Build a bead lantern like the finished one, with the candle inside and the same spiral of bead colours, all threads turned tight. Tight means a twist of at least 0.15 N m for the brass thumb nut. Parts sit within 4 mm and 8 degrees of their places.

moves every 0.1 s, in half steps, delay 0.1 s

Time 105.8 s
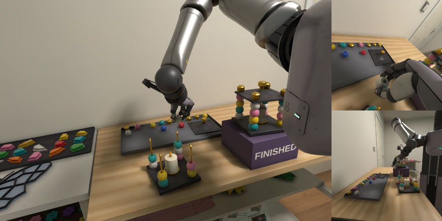C521 R506567395476594525574500568020t513523604i520556605m505556605r492534548e532473402

R533502363
R528512381r500501499
R524520406
R514518441498502501500
hold
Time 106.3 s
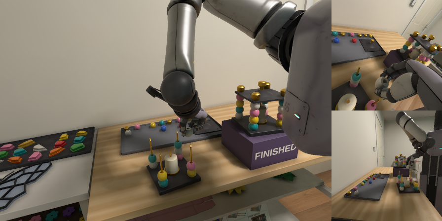C521 R512568373478594527576500565020t513523604i520556605m505556605r492535547e521474390

hold
hold
hold
R499506496
R499512496
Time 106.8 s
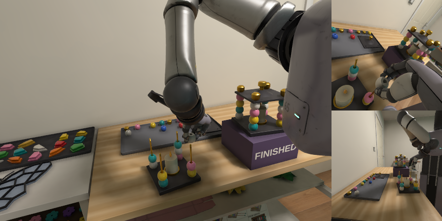C521 R512570369478594526577500564020t513523604i520556605m505556605r492536547e518475388

R499520496
R499524498
R501532497
R501540497
R501556497
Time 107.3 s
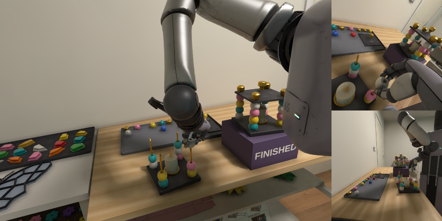C521 R512575369478594526577500564020t513523604i520556605m505556605r492536547e515479386

R499566498
R501562497
R501550497t500510498i499494499m501495498
R501532497t500503499i500498499m500498499
Rt500499500i500501500m500501500
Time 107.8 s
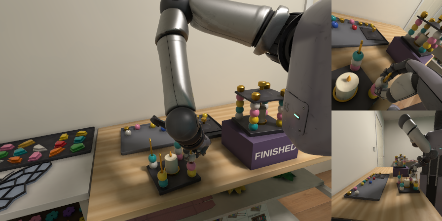C521 R512587369478594526577500564021t513522605i520556606m505556605r492536547e509487383

R501506497t500498500i500502500m499502500
Rt500497500i500503500m500503500
Rt500496500i500504500m500504500
Rt500495500i500505500m500505500r500499504
Rm500504500r500499505
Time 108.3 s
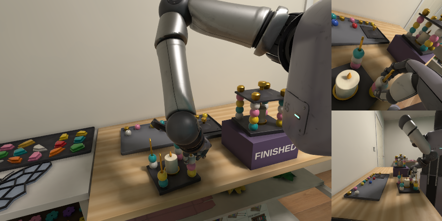C521 R512588369478594526577500564031t513518605i521561606m505561605r492535547e509488383

Ri499502500m501502500r500500506
R501486497r500499505
R501462497r500499504
R501434504
R500412513
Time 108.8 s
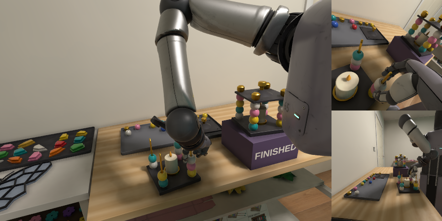C521 R512584369478594526577500564035t513516605i520563606m505563605r492534555e510487383

R501412540500502500500e567438556
R500432576502506499500
R497460606503512501500
R497482623505516503500
R497492630505522503500
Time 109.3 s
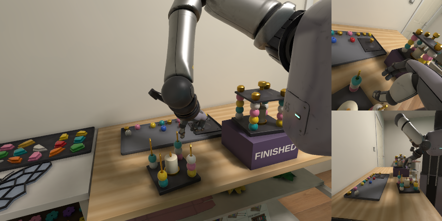C521 R512571385478594528580500560035t513516605i520563606m506563605r492534555e526475398

R497500632508526504500
R497504632508530504500
R497508632508532504500
R495510632509534503500
R497514630509536503500
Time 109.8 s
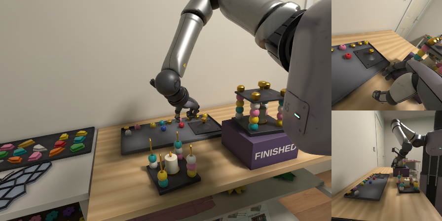C521 R511571412483592536590500543035t513516605i520563606m506563605r492534555e538476409

R495516630509536503500
R497520630509536503500
R497524630511534503500
R497526630511532501500
R496532628509530501500
